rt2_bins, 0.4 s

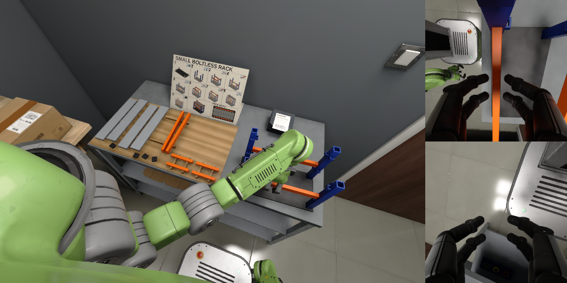R 158 -221 516, -1 -21 -98, -31 93 -19, 40, tips 18 -28 147, 18 28 147, -18 28 147, -18 -28 147. L 439 -93 948, -2 0 -100, 100 3 -2, 26, tips 19 21 146, 18 -21 147, -18 -21 147, -18 21 147. Base. Head 20 55. Camera 100 23 1626, 54 20 -82, 34 -94 0

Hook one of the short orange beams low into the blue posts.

0 128 128 128 128 128 128 175 128 128 128 128 128 128 128 128 128 128 128 128 128 128 154 128 128 128 202 128 128 129 128 128 128 128 128 128 128 128 128 128 128 128 128 128
